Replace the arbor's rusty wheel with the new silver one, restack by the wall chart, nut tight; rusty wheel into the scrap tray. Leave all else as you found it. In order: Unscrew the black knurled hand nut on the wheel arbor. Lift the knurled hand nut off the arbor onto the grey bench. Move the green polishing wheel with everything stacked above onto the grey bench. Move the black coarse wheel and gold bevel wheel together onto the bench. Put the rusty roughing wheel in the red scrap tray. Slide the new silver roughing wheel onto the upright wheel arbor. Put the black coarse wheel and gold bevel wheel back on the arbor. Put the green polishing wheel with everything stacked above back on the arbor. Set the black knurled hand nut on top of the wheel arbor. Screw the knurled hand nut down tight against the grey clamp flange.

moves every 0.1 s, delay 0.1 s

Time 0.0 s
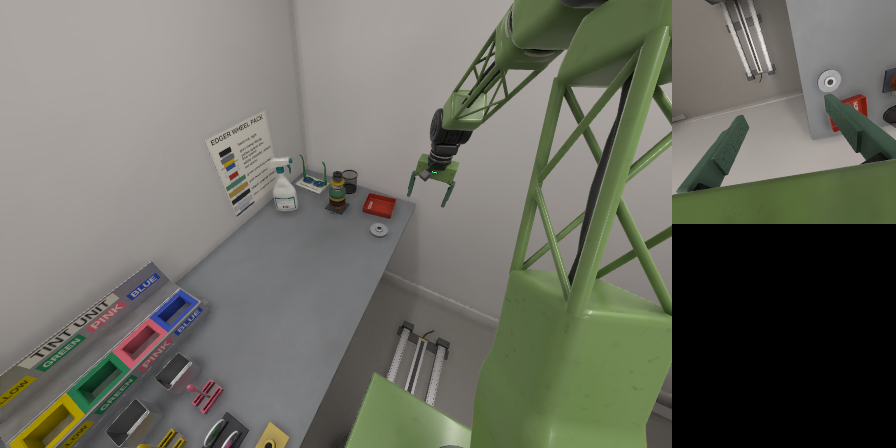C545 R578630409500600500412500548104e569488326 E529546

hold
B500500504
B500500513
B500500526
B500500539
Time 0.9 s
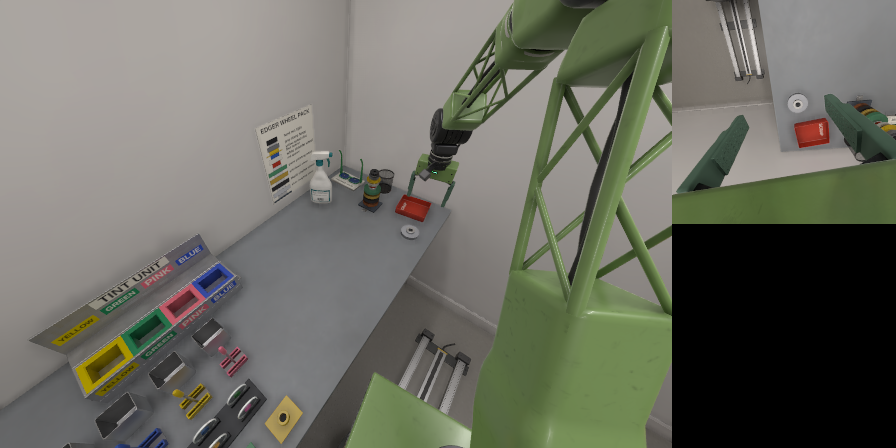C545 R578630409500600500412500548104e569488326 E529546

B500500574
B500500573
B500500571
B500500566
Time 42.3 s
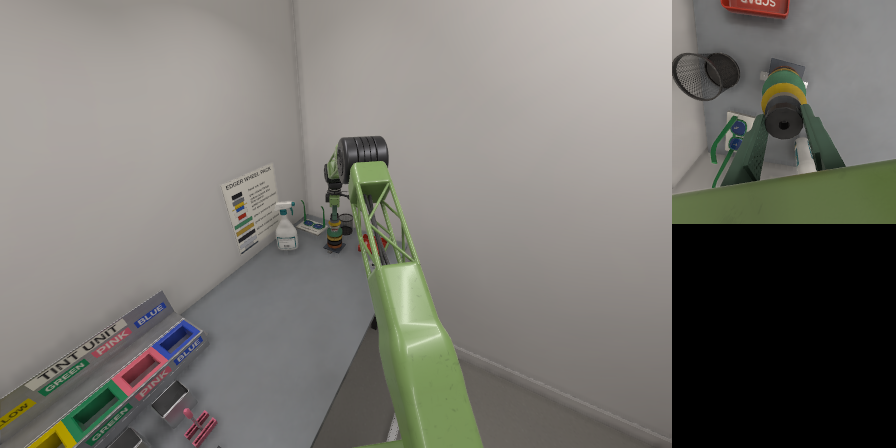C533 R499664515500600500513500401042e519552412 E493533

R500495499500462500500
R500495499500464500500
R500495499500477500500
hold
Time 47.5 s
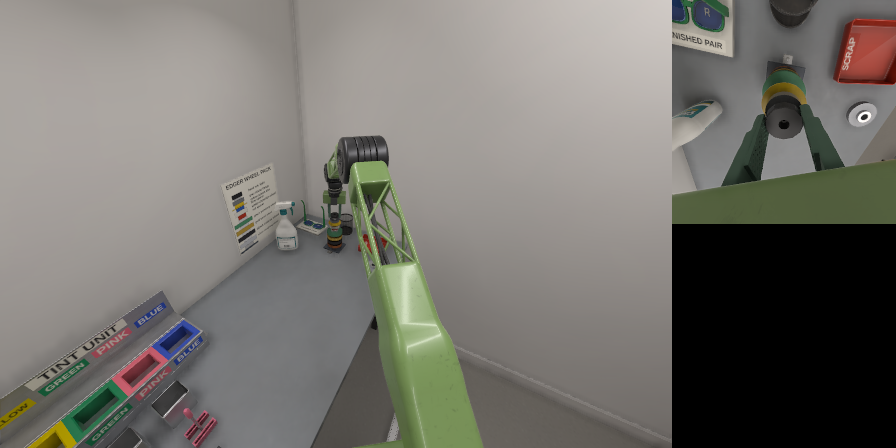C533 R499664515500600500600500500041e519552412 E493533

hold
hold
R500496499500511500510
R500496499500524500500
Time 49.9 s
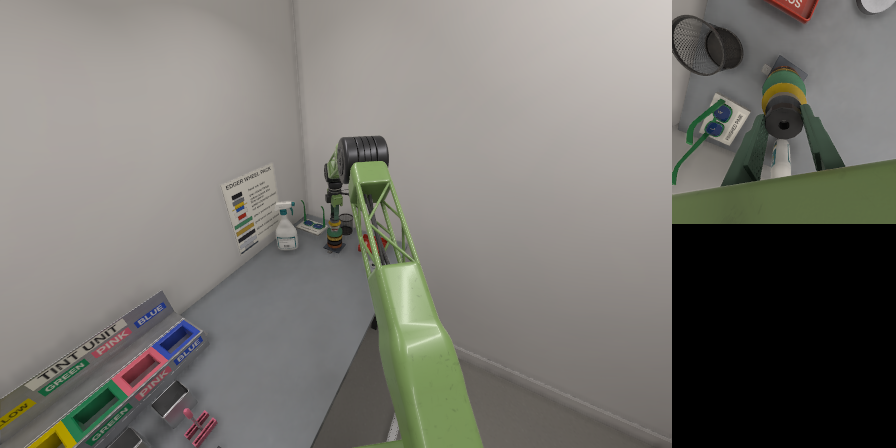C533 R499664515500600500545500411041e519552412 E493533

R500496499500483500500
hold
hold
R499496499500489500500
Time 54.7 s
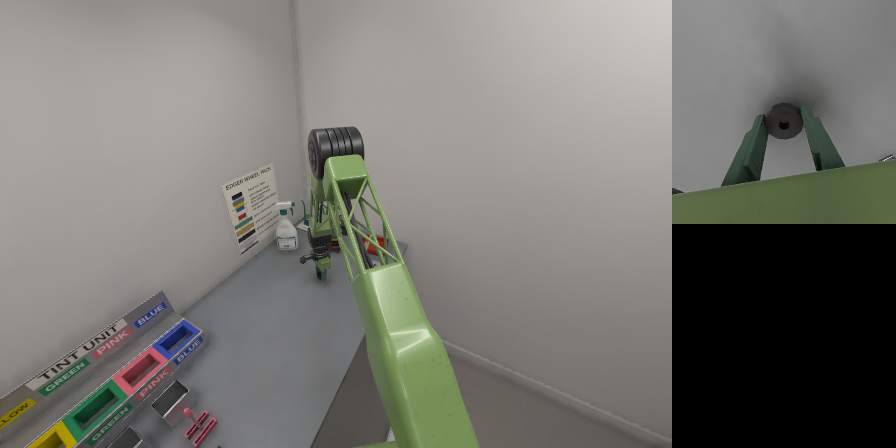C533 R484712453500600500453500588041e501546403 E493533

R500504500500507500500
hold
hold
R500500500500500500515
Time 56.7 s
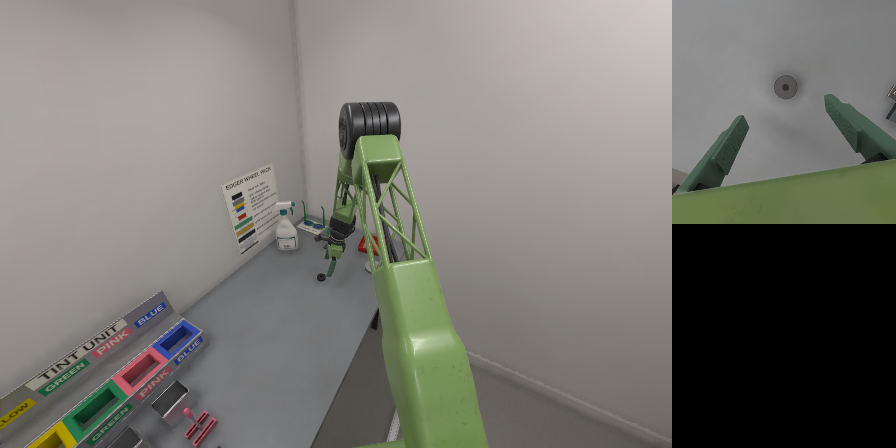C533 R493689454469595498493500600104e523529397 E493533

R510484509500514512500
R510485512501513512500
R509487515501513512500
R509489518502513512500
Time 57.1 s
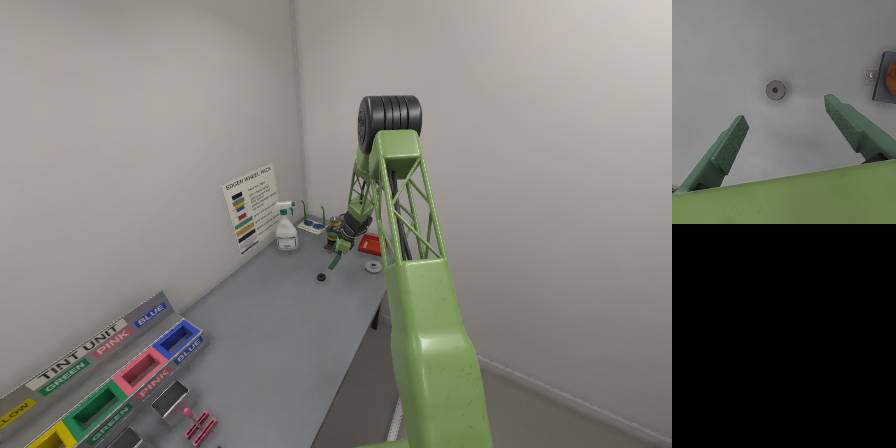C533 R497682459453588507514500599104e533526396 E493533

R509491521502513512500
R509492524503513512500
R509493528504514511500
R508495531504514511500
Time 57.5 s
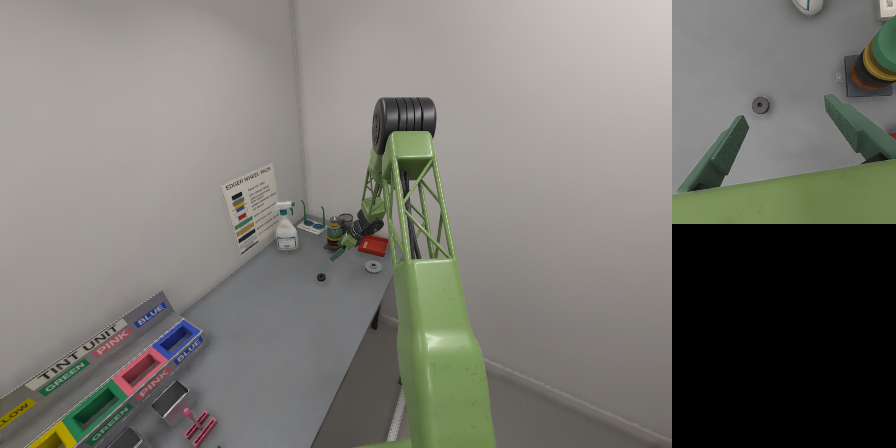C533 R501678469441578521534500594104e541528398 E493533

R507498536505513511500
R507501540506513511500
R506502541506514510500
R506502543507514510500
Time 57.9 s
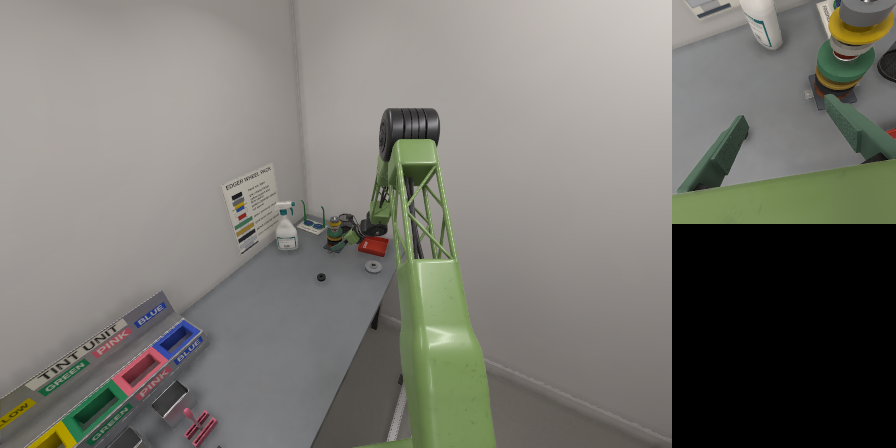C533 R504678486436566539552500585104e545536404 E493533

R505504543507513509500
R503505543507512509500
R497506539506510507500
R491507536505508505500
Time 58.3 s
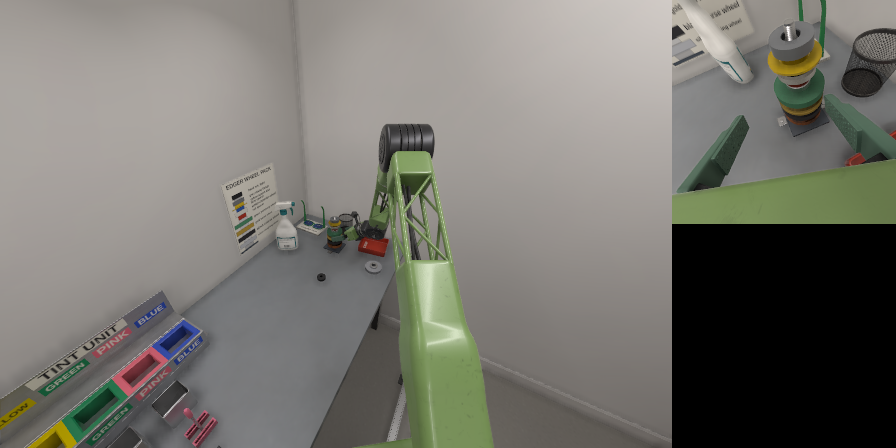C533 R505680505437553556567500575104e546546411 E493533

R483509531
R480510525501502501500
R483508517
R489505510
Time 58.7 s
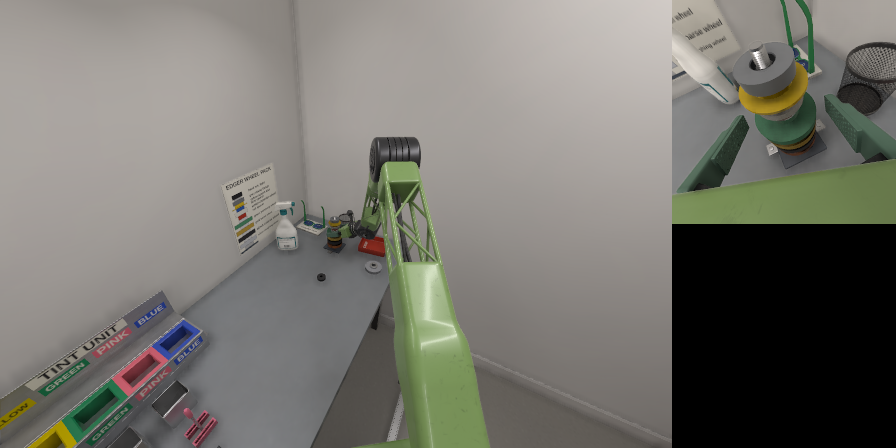C533 R498684516438550560570501572104e540554416 E493533

R495502504
hold
hold
hold
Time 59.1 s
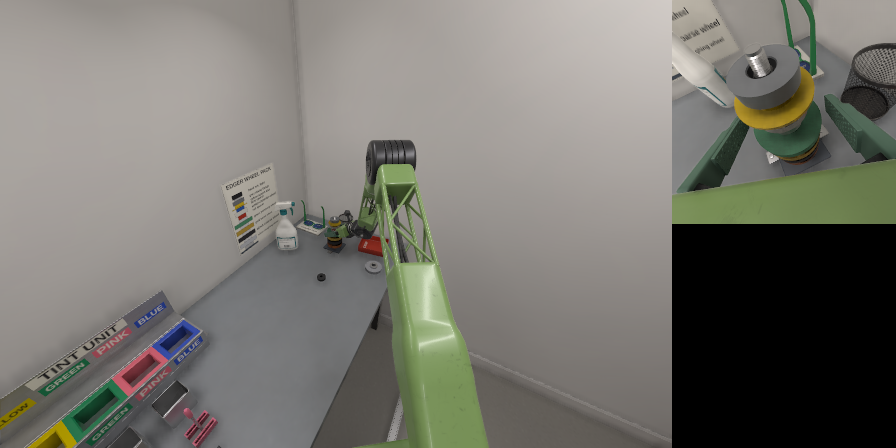C533 R497684517438550560570500572104e539555417 E493533

R500500500501500500460
R500500500501500500460
R500500500500500500460
R500500500500500500460
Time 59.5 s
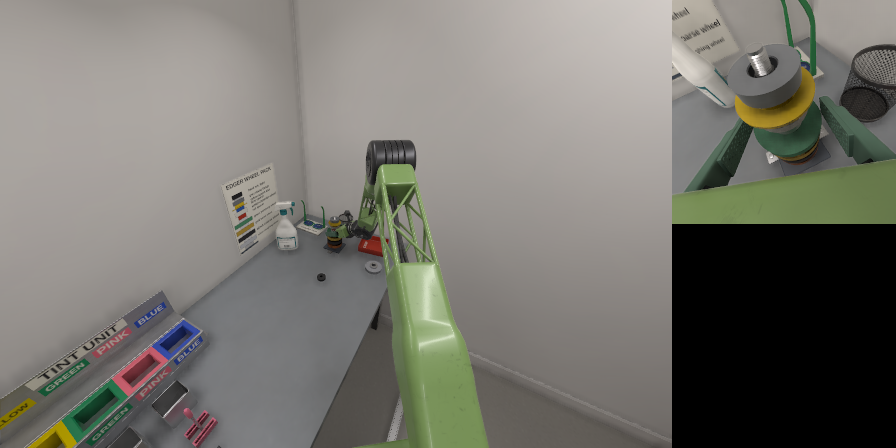C533 R497684517438550561570500571082e539555416 E493533

R499500500500500500460
R500500500500500500490
R499500500500499500490
R499500500500499500490
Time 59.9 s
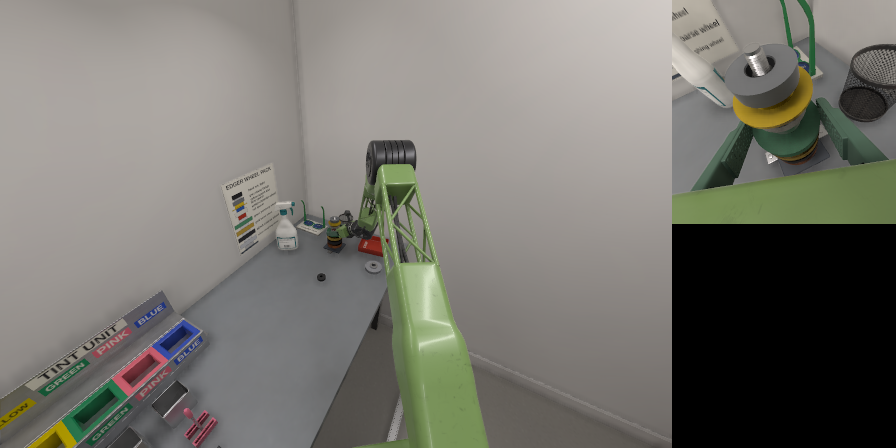C533 R497684517438550561570500572081e539555417 E493533

R499500500500500500500
hold
hold
R500494500
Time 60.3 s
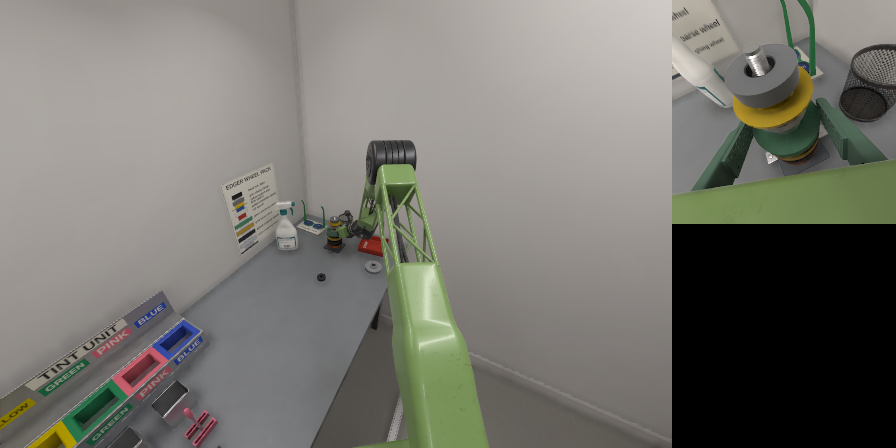C533 R497684517438550561570500572081e539555417 E493533

R500487500
R500477500
R500471500
R500467500
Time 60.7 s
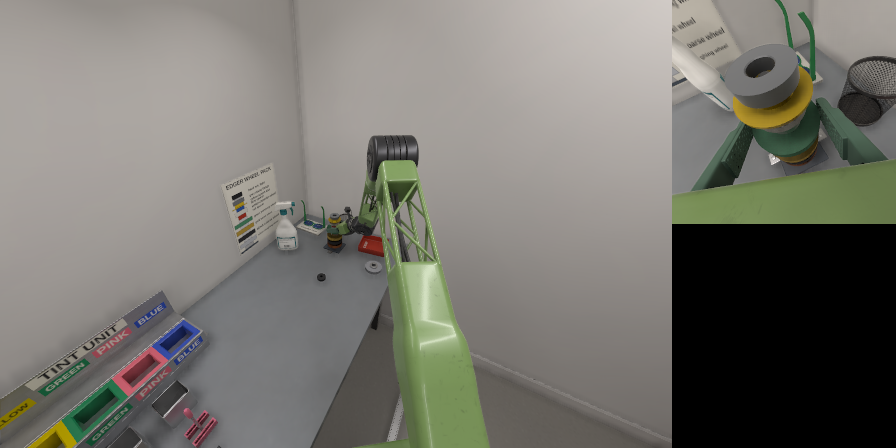C533 R497676517438550560570500572081e540549413 E493533

R500466500
R500466500
R500467499
R499468498
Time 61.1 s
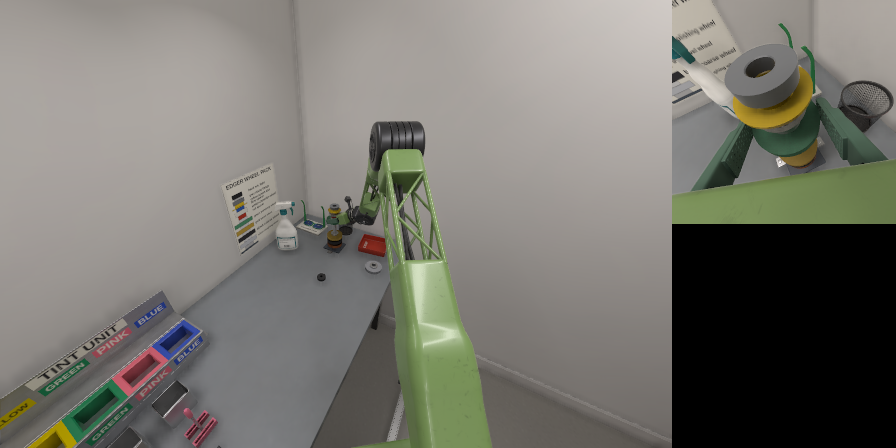C533 R497661517438550560570500572081e540540407 E493533

R496471497
R490478492500501500500
R482487486500502500500
R472498480500502500500
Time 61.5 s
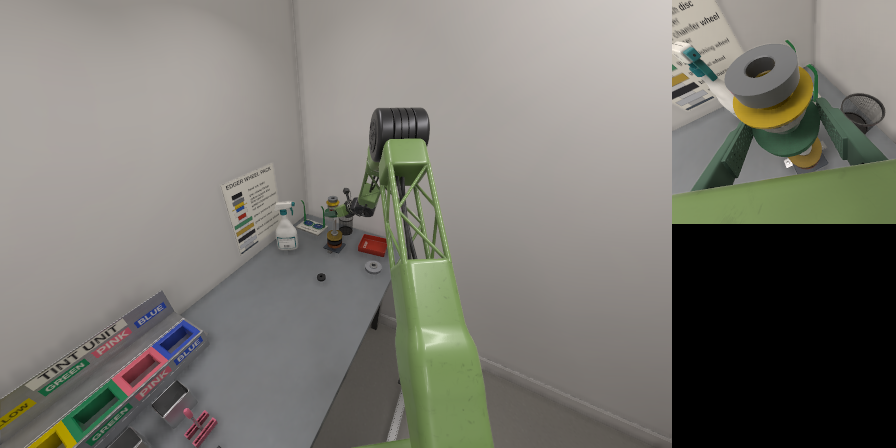C533 R493652514439550561571500571081e537532401 E493533

R466508475500502500500
R466519475501503501500
R470529477501503501500
R475539481500502500500
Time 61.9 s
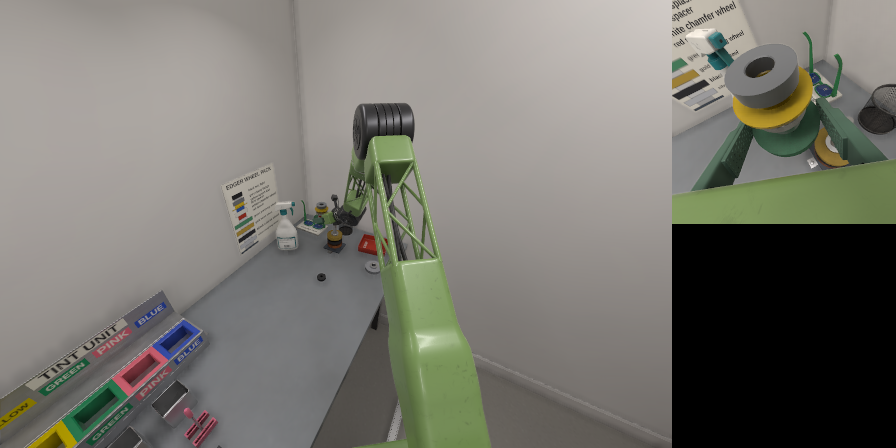C533 R479660503441549564574500567081e526532400 E493533

R479544485
R483546487500501500500
R484546488500502500500
R483547487
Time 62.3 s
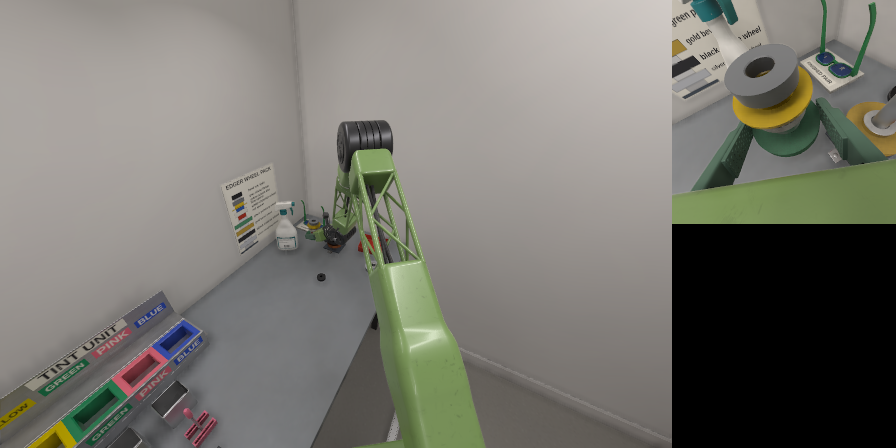C533 R470681497443550565575500566081e517544407 E493533

R484546487500501500500
R486545489
R489542492500501501500
R494535495
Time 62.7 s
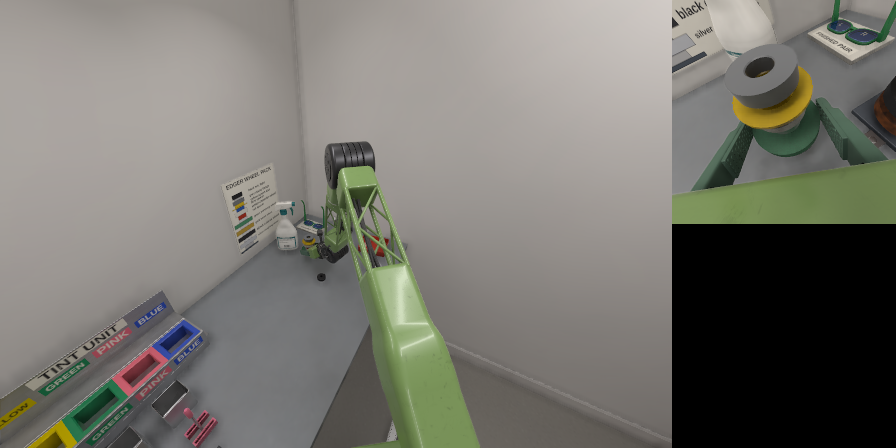C533 R464701492444550566576500565081e509560414 E493533

R497524497
R499514498
R500508499
R500503500
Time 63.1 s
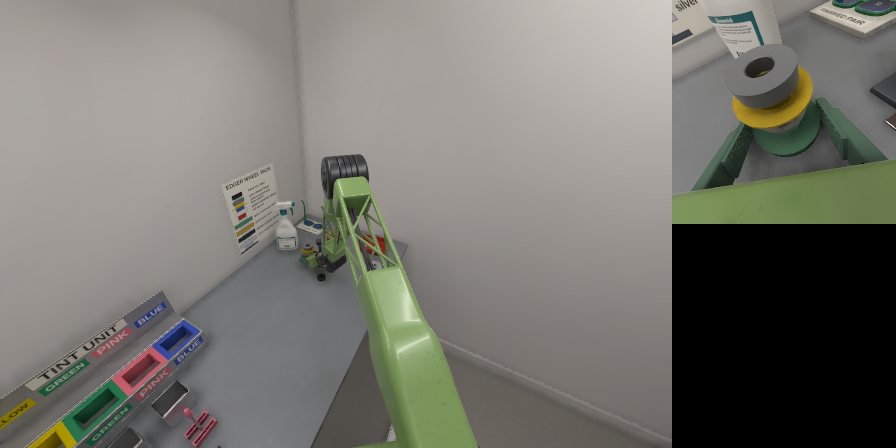C533 R463709491444550566576500565081e507567417 E493533

hold
hold
R500500500500500500517
hold
hold
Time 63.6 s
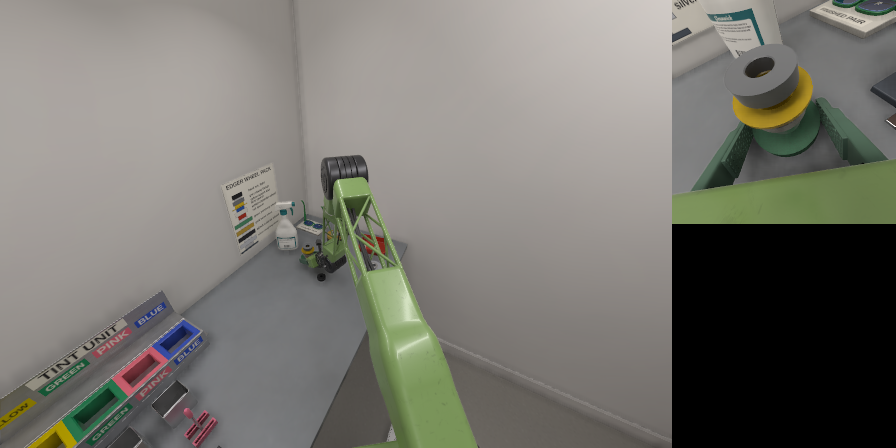C533 R463709492444550566576500565086e507567417 E493533

hold
hold
hold
R503498496500500500506
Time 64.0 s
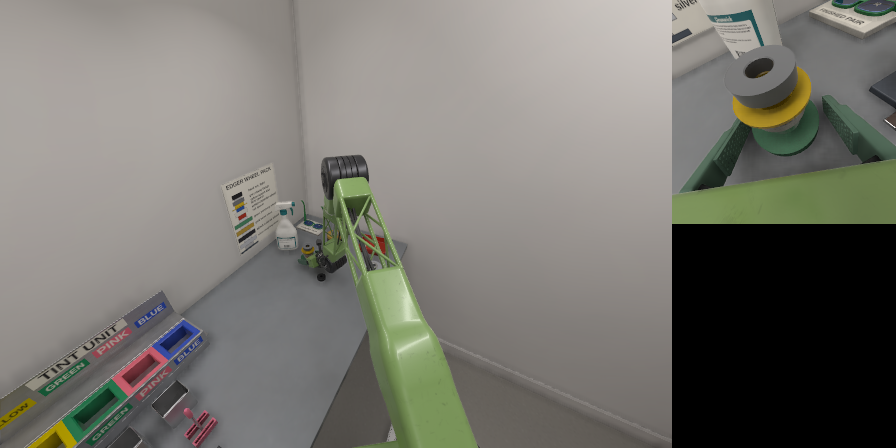C533 R463709492444550566576500565098e507567417 E493533

R509494490
R519488482
R529483477
R538479480500499500500
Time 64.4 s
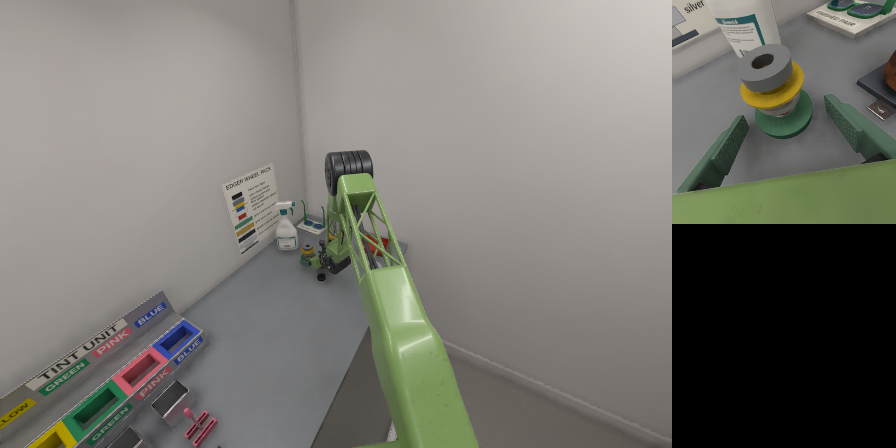C533 R471704484444550567577500564104e513560415 E493533

R544478488500498500500
R547479502499497500500
R547481514499497500500
R545483524500497500500
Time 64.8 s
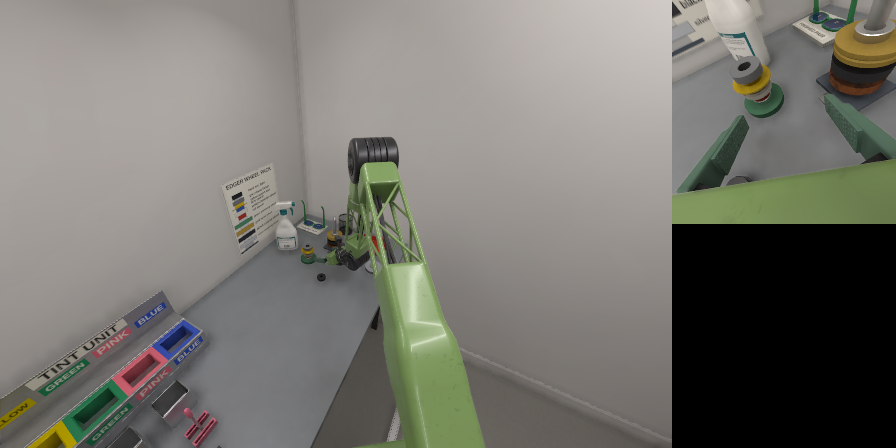C533 R491695484442550564574500567104e531551414 E493533

R541486531500497500500
R533490535500497500500
R523495537500497500500
R508502538500498500500
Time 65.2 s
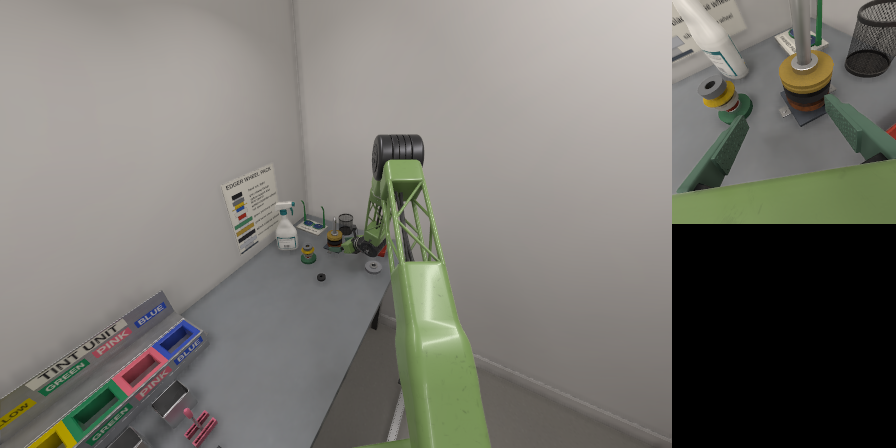C533 R505690497439550562571500570104e543551414 E493533

R495508538500499500500
R483513535
R478514530
R481511520
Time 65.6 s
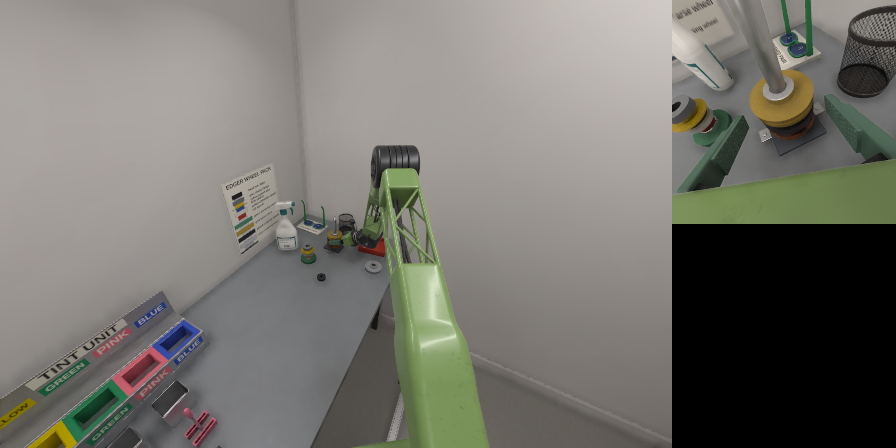C533 R500695514438550560570500572104e542562420 E493533

R487507511
R494503504
hold
hold
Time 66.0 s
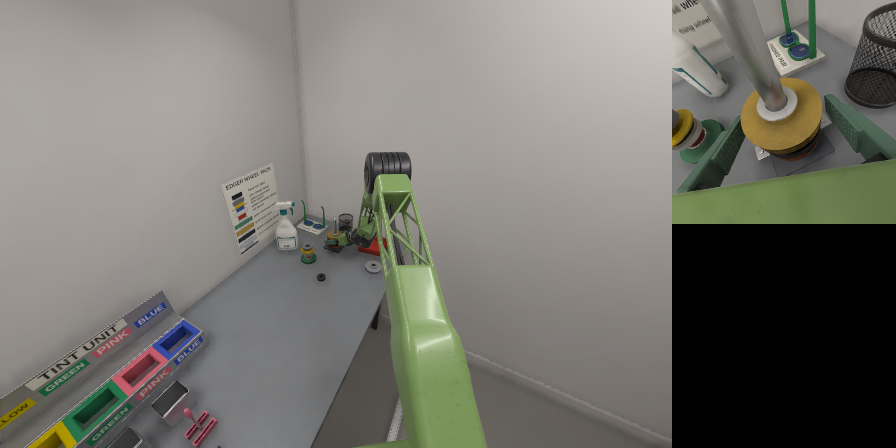C533 R497697517438550561570500571104e539565421 E493533

hold
R500500500500499500460
R500500500500499500460
R500500501500500500460
R500500500500500500460
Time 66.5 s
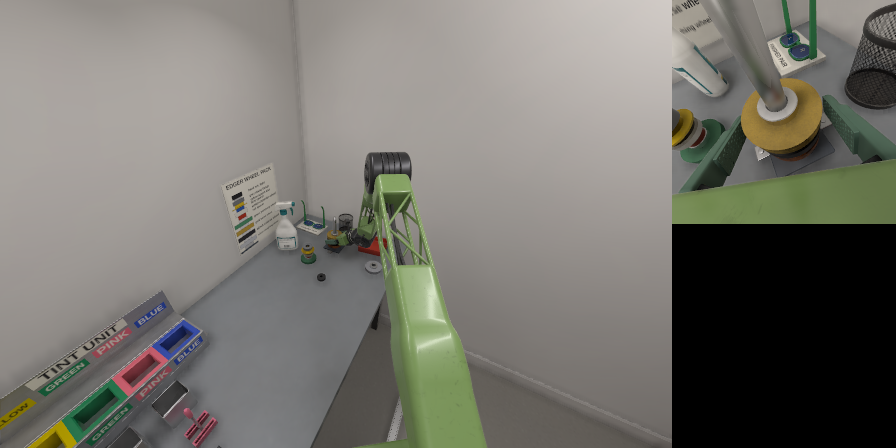C533 R497697517438550560570500572087e539565421 E493533

R500500500500500500460
R500500500500500500490
R500500500500500500490
R500500500500500500490
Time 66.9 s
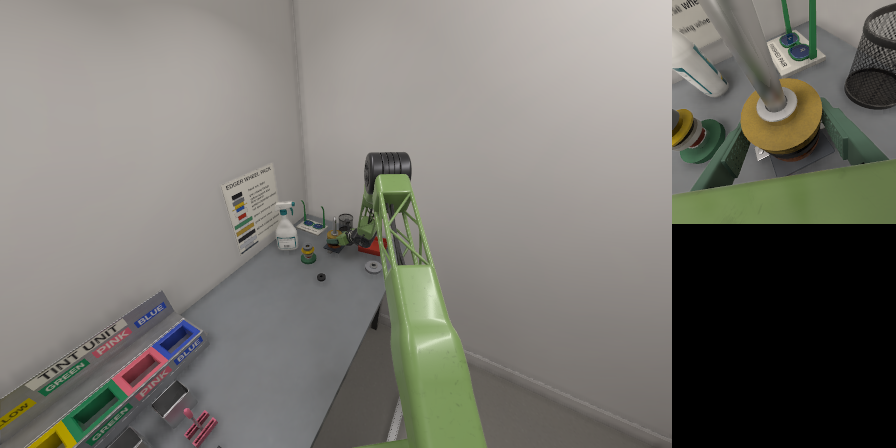C533 R497697518438550560570500572082e539565421 E493533

hold
hold
R500494500
R500486500
R500473500
